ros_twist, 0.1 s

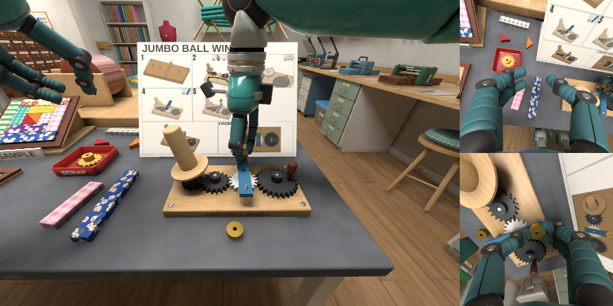R 493 -25 71, 0 0 -100, 94 -33 0, 16, tips 0 -17 145, 12 16 147, -12 16 147. L 463 244 201, 58 1 -81, 11 -99 7, 31, tips 0 25 146, 12 -24 147, -12 -23 146. Base. Head 0 32. Camera 198 0 251, 85 0 -53, 0 -100 0

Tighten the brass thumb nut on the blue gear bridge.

right_twist: {linear: {x: -0.001, y: 0.004, z: 0.000}, angular: {x: 0.01, y: 0.00, z: -2.27}}
right_gripper: {position: 0.002}
right_thumb: {thumb_x: 0.000, thumb_y: 0.000, thumb_z: 0.000}
right_index: {index_x: 0.000, index_y: 0.000, index_z: 0.000}
right_middle: {middle_x: 0.000, middle_y: 0.000, middle_z: 0.000}
left_twist: {linear: {x: 0.000, y: 0.000, z: 0.000}, angular: {x: 0.00, y: 0.00, z: 0.00}}
left_gripper: {position: 0.032}
left_thumb: {thumb_x: 0.000, thumb_y: 0.000, thumb_z: 0.000}
left_index: {index_x: 0.000, index_y: 0.000, index_z: 0.000}
left_middle: {middle_x: 0.000, middle_y: 0.000, middle_z: 0.000}
cmd_vel: {linear: {x: 0.000, y: 0.000}, angular: {z: 0.00}}
head: {pan: 0.00, tilt: 0.00}
